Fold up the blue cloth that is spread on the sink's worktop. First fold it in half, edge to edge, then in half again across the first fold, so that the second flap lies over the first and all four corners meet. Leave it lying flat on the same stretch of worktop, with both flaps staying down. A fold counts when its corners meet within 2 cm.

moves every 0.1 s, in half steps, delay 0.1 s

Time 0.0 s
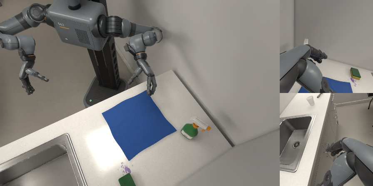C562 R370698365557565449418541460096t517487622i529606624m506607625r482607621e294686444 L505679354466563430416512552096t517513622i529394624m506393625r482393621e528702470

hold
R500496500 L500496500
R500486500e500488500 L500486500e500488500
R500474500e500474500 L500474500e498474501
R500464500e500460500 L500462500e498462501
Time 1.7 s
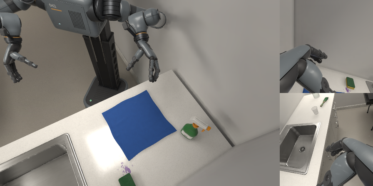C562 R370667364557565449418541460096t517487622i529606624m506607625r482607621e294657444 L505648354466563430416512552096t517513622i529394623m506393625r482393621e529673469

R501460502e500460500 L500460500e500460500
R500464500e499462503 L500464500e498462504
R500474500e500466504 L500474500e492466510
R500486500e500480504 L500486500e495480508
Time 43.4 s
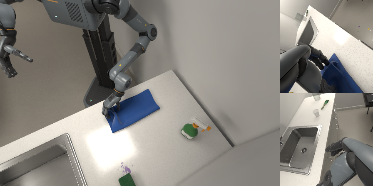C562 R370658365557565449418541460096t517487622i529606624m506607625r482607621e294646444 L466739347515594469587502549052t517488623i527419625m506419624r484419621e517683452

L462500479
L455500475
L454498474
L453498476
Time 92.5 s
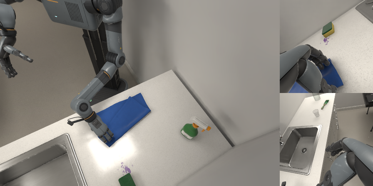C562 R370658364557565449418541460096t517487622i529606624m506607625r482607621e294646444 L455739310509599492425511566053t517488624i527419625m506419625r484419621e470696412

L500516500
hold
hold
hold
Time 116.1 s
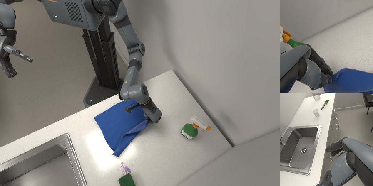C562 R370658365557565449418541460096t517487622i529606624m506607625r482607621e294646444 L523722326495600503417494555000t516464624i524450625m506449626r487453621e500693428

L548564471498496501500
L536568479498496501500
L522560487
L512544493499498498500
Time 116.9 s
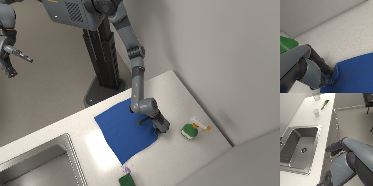C562 R370658364557565449418541460096t517487622i529606624m506607625r482607621e294646444 L533740319494600504415493552000t516464624i524450625m506449626r487453621e500691421

hold
L498500501494512494500t505466483i499518491m500510494r500497500
L498500501488526488500t503487494i500499498m500494498r499485502
L499502503485530486500t501514500i502477501m500479500r497471501
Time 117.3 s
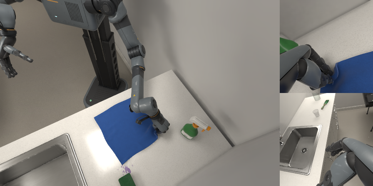C562 R370658364557565449418541460096t517487622i529606624m506607625r482607621e294646444 L533740319497600501418497557000t516464624i524450625m506448626r487451621e500691422

L503500501484530484500t501526500i502474500m500476500r497471500
L506498499484530484500t501530500i502476499m500480499
L509494495485530486500t500516500i501485499m500487499r499491498
L512494493485530486500i501494500
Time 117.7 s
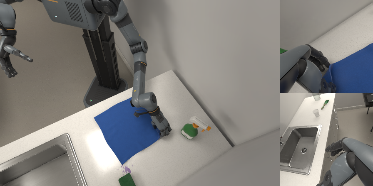C562 R370658365557565449418541460096t517487622i529606624m506607625r482607621e294646444 L534740319508599489434513574047t517487623i526423625m506424624r485421622e503692431

L514494492487528487500t499499500
L517496490490518492500
L521496485t500499500e515490491
L525500483e512490481
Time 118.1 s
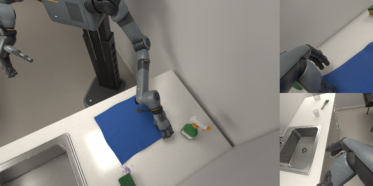C562 R370658365557565449418541460096t517487622i529606624m506607625r482607621e294646444 L538739316513597480448524582052t517488623i527419625m506419624r484419621e507690436

L526500480e507490477
L529500478e507490473
L532500476
L532500476
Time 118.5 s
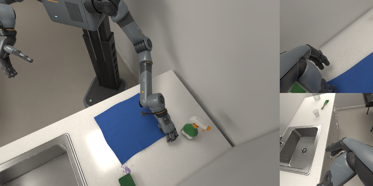C562 R370658364557565449418541460096t517487622i529606624m506607625r482607621e294646444 L544738312513597479448524582052t517488623i527419625m506419624r484419621e510688431

L527496479
L511484487
L490472492
L468462489498500501500
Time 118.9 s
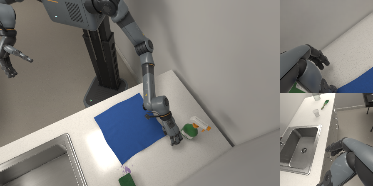C562 R370658364557565449418541460096t517487622i529606624m506607625r482607621e294646444 L548737308512597480448524582052t517488623i527419625m506419624r484419621e511686426

L447460480499500503500
L428466473498500504500
L416476468498498504500
L412484466499498505500
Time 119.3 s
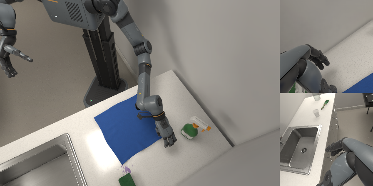C562 R370658365557565449418541460096t517487622i529606624m506607625r482607621e294646444 L535729303511597478447524582052t517488623i527419625m506419624r484419621e509687424

L412486466499500505500
L411492467498500504500e469508472
L411494467498500504500
L411498467499500505500
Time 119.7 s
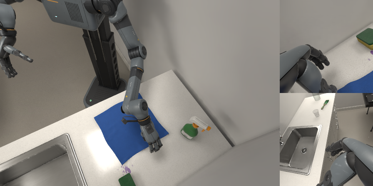C562 R370658364557565449418541460096t517487622i529606624m506607625r482607621e294646444 L516727296508597476446524581052t517488623i527419625m506419624r484419621e502689418

L411502467499500505500
L410504465498500504500
L412504466498500504500
L423506471498500504500
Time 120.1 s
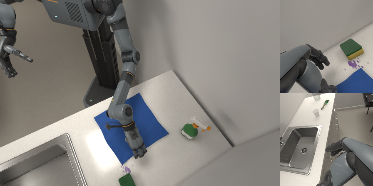C562 R370658364557565449418541460096t517487622i529606624m506607625r482607621e294646444 L497727288505597475445523580052t517488623i527419625m506419624r484419621e492691411

L437506477
L456504484499500503500
L471502490
L484504496498500501500
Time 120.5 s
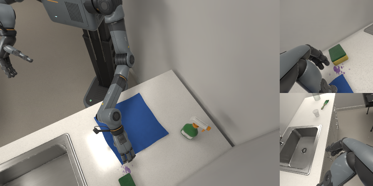C562 R370658364557565449418541460096t517487622i529606624m506607625r482607621e294646444 L484728284503597475445523580052t517488623i527419625m506419624r484419621e484690406

hold
hold
hold
hold
L502508496510500501500
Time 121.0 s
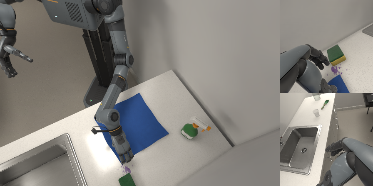C562 R370658365557565449418541460096t517487622i529606624m506607625r482607621e294646444 L483728283502596474444523580052t517488623i527419625m506419624r484419621e483690405

L503520494520498502500
L505534488527496503500
L503546489530496503500
L502546492525498504500
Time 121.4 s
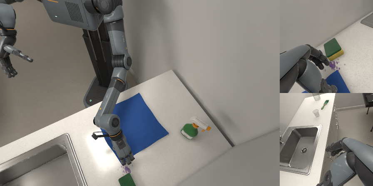C562 R370658365557565449418541460096t517487622i529606624m506607625r482607621e294646444 L484734282501599489443510581052t517488623i527419625m506419624r484419621e481687399

L502540496517500501500
L502530499
L501518502503500501500
L501508502
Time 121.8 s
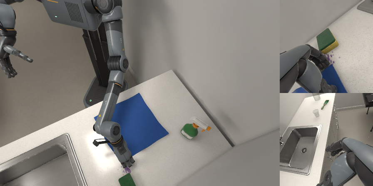C562 R370658364557565449418541460096t517487622i529606624m506607625r482607621e294646444 L484742282500600500442500582052t517487623i527419625m506419624r484419621e477682392

hold
L500504500
hold
Lt500498500i500503500m500503500r500503500
L499504503t500495500i500505500m500505500r500505500
L498504504i500505500
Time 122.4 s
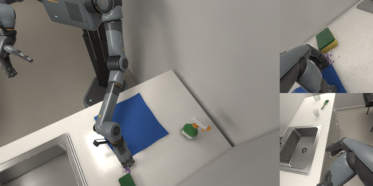C562 R370658365557565449418541460096t517487622i529606624m506607625r482607621e294646444 L484742282499600500442499582051t517487623i527420625m506419624r484419621e476682391

L497504506i499506500m500505500r500505500
L497504506t500496500i499506499m500505500r500505500
L499504505t500496500i499506499
L499504505t500496500i499505500m500505500r500504500
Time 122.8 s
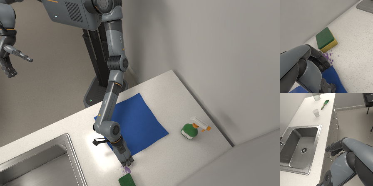C562 R370658365557565449418541460096t517487622i529606624m506607625r482607621e294646444 L483742283499600500442500582040t517483623i526427625m506426624r485426621e476683392

L497504506t500496500m500505500r500504500
L496504505t500496500i500504500r500504500
L498504504t500496500i500505500m500505500r500504500
L499504505t500496500i500505500m500505500r500504500
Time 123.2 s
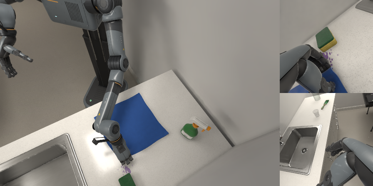C562 R370658365557565449418541460096t517487622i529606624m506607625r482607621e294646444 L483742284499600500442500582030t517478623i525432625m506431624r485431621e477683393

L497504506t500496500i500505500r500504500
Lt500496500i500505500m500505500r500504500
L498504504t500496500i500505500m500505500r500504500
L499504505t500496500i500505500m500505500r500504500
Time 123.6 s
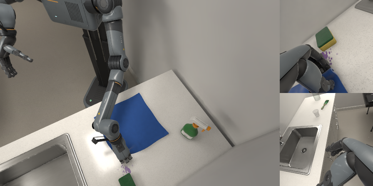C562 R370658365557565449418541460096t517487622i529606624m506607625r482607621e294646444 L482742285499600500442500582020t517474623i525438625m506437624r486435621e477684394

L499504505t500496500i499505500m500505500r500504500
L499504505t500496500i499505500m500505500r500504500
L498504504t500496500i499506500m500505500r500504500
L498504504t500496500i499506500m500505500r500504500
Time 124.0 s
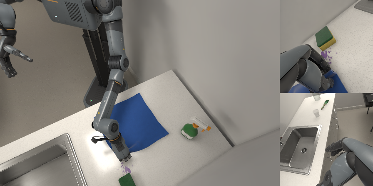C562 R370658365557565449418541460096t517487622i529606624m506607625r482607621e294646444 L481742285499600500442500582010t517470623i524444625m506443625r486440621e477685395

Lt500496500i499506499m500505500r500504500
L499504503t500495500i500506498m500505500r500504500
L499504505t500495500m500506500r500505500
Lt501493498i500506498m500503498r501507500
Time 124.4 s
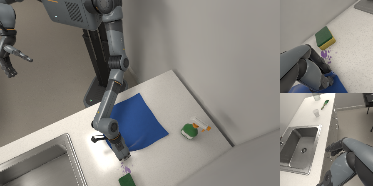C562 R370658365557565449418541460096t517487622i529606624m506607625r482607621e294646444 L481742286500600500442500582003t516467624i524448625m506448625r487445621e477685396

L499506505t503478492i499515494m500507495
L499504505t505466484i498522489m500511493
L496492509496498498500t505462482i498524488m500513494r500502500
L492476514494498494500m500512494
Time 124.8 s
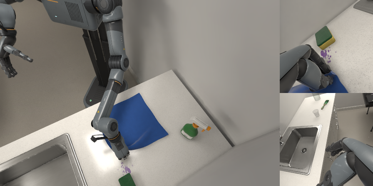C562 R370658365557565449418541460096t517487622i529606624m506607625r482607621e294646444 L481742287500600500442500582000t516465623i524449625m506449625r487451621e477686397

L483460522490500492500t506464482e517518532
L476450530488502491500t506464482i498525488m500513493e516522539
L471440541485500490500e512526548
L467432547484500489500
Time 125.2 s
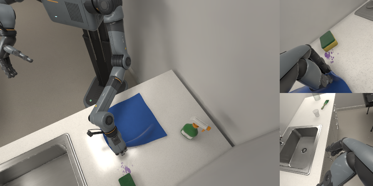C562 R370658364557565449418541460096t517487622i529606624m506607625r482607621e294646444 L478735291505600493442508581000t516464623i524449625m506449625r487452621e480690403

L462432553484500489500
L457438558484500489500
L453452565486500488500
L448468573487500489500
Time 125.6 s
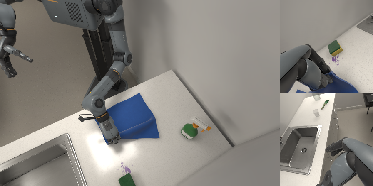C562 R370658364557565449418541460096t517487622i529606624m506607625r482607621e294646444 L470720302513597481444523579000t516464623i524449625m506449625r487452621e481695414

L444492575487500489500
L447512571488500491500e499514554
L466514545492500495500t506463482m500514493
hold
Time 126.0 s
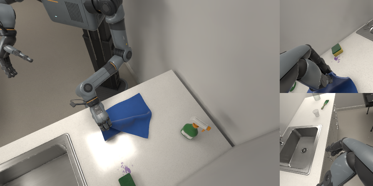C562 R370658365557565449418541460096t517487622i529606624m506607625r482607621e294646444 L459718317520593471446536576000t516464623i524449625m506449625r487452621e480699427

hold
Lt506463481
hold
hold
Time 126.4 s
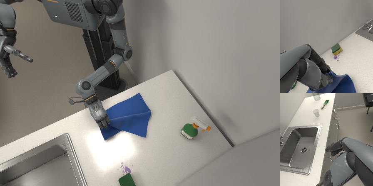C562 R370658364557565449418541460096t517487622i529606624m506607625r482607621e294646444 L458718318521593470446537576000t516464623i524449625m506449626r487452621e481700428

hold
hold
hold
hold
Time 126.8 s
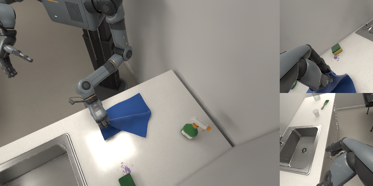C562 R370658365557565449418541460096t517487622i529606624m506607625r482607621e294646444 L458718319521593470446537576000t516464623i524449625m506449626r487452621e481700428

L482528525496504498500
L466556548491506493500
L465576551491508493500
L474578539492508495500
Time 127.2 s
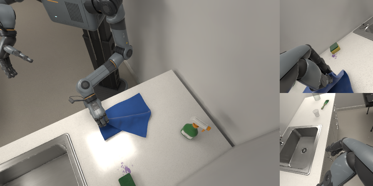C562 R370658364557565449418541460096t517487622i529606624m506607625r482607621e294646444 L454724323522592467449540576000t516464623i524449625m506449626r487452621e481700433

L485566523494506497500
L492546510496504498500
L498524504
hold
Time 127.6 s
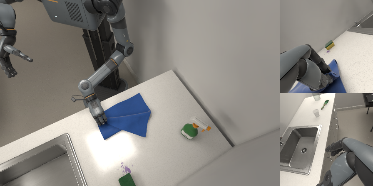C562 R370658365557565449418541460096t517487622i529606624m506607625r482607621e294646444 L450738329524589462453545576000t516464623i524449625m506449626r487452621e482701438

hold
hold
L500500500
hold
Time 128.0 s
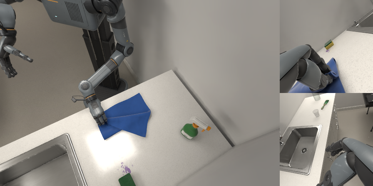C562 R370658365557565449418541460096t517487622i529606624m506607625r482607621e294646444 L450738329524589462454545576000t516464623i524449625m506449626r487452621e482701438

L499500498
L499500498
hold
hold
L502498499t506464482i498524488m500513492
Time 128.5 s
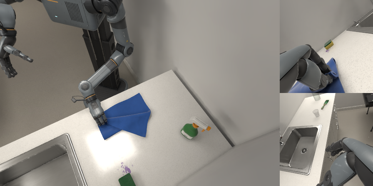C562 R370658365557565449418541460096t517487622i529606624m506607625r482607621e294646444 L450739329524589462454545576000t516464623i524449625m506449626r487452621e482701438

L502494499t504477490i499511495m500503496r499492501
L500492500t501503499i501489501m500488500r498480502e507498496
L499492503t501523501i502474500m500473499r497469501
L498484501t501527501i502474500m500474500r498478499
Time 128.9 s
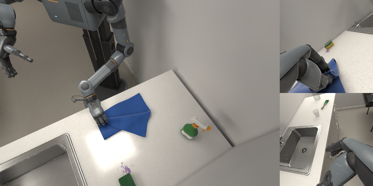C562 R370658364557565449418541460096t517487622i529606624m506607625r482607621e294646444 L450737329524589462454545576004t516464622i524443626m506442625r486440623e483701437

L501478502501500502500t500523500i502480498m500484499r499489498
L504464500t500509499m500492499r499494499
L511452498504500502500t500501500
L535444493505500504500i500499500m500498500
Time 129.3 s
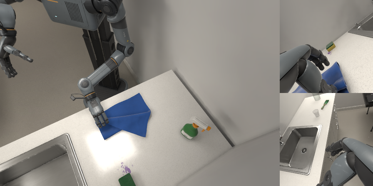C562 R370658365557565449418541460096t517487622i529606624m506607625r482607621e294646444 L451731329523590462453544577052t517489623i527420624m506420624r485421621e483700438

L561444489507502508500
L581460487507502508500
L592478487506502506500e549486508
L596492485506500506500e551484507
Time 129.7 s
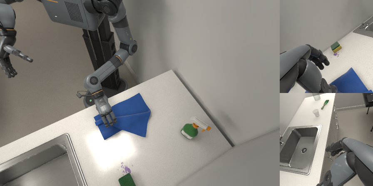C562 R370658365557565449418541460096t517487622i529606624m506607625r482607621e294646444 L464722326518593467452538579052t517487624i527419624m506419624r484419621e488699439

L596498485506500506500
L596502485508502505500
L596506485508502505500
L596510485505500504500e540480504
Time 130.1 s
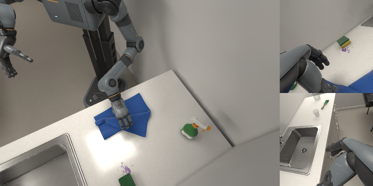C562 R370658364557565449418541460096t517487622i529606624m506607625r482607621e294646444 L485722323513595471451531582052t517487624i527419624m506419624r484419621e498696441

L594516486505500504500e539478503
L585518487505500504500e532480500
L573520489505500504500e525484499
L551520493502500503500e518490499
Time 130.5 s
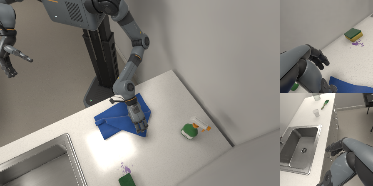C562 R370658365557565449418541460096t517487622i529606624m506607625r482607621e294646444 L504725320509596475451526583052t517487624i527419624m506419624r484419621e506691441

L535516496501500502500
L518510499
L506502499500500500500
hold
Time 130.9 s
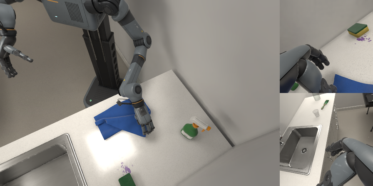C562 R370658364557565449418541460096t517487622i529606624m506607625r482607621e294646444 L510728320508597476450524583052t517487624i527419624m506419624r484419621e509690441

hold
hold
hold
L498498501
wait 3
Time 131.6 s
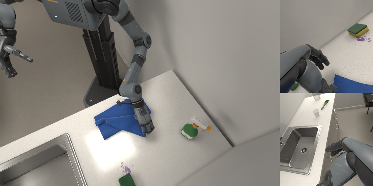C562 R370658365557565449418541460096t517487622i529606624m506607625r482607621e294646444 L510728319508597476450524583052t517487624i527419624m506419624r484419621e509690441

Le485510502
Le458526504
Le437536503
Le430536500
